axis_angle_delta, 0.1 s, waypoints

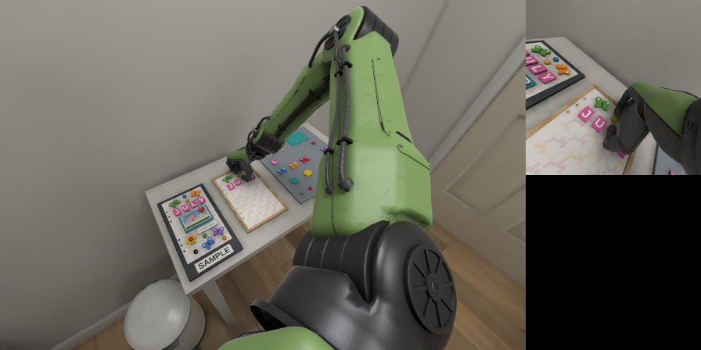R 475 -402 2, -4 11 -99, 100 -6 -5, 12, tips 17 28 107, 18 66 108, 6 43 74, -10 40 66. Base. Head -51 48. Camera 99 -61 572, 42 -52 -75, -78 -63 0

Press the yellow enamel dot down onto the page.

position: -0.3 0.0 -0.2; rotation: 0.44 -0.89 0.11 0.1; gripper: 1.1; thumb: 0.0 0.0 0.0; index: 0.0 0.0 0.0; middle: 0.0 0.0 -0.1; ring: 0.0 0.0 -0.1
base: 0.0 0.0 0.0
head: 1.0 0.1
